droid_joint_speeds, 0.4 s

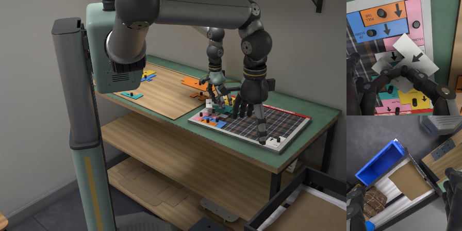R joints 3 126 -6 115 -72 32 27, 383 -501 339, 0 0 -100, 0 100 0, 126, tips 0 -75 145, 23 74 147, 0 74 147, -23 74 147. L joints 88 38 -105 106 -72 -6 92, 486 169 88, 1 -3 -100, -41 91 -3, 7, tips 0 14 144, 23 -78 145, 0 -11 146, -23 -77 145. Torso joints 800. Base. Camera 13 -1349 873, 15 86 -48, 98 -20 -5

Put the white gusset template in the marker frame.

[0.00, 0.00, 0.00, 0.00, 0.00, 0.00, 0.00, 0.00, 0.000, 0.000, 0.000, 0.000, 0.000, 0.000, 0.000, 0.000, 0.000, 0.000, 0.000, 0.000, 0.00, -0.41, 0.01, -0.37, 0.00, 0.03, 1.60, 1.00, 0.000, 0.000, 0.000, 0.000, 0.000, 0.000, 0.000, 0.000, 0.000, 0.000, 0.000, 0.000, 0.000, 0.000, 0.000, 0.000]
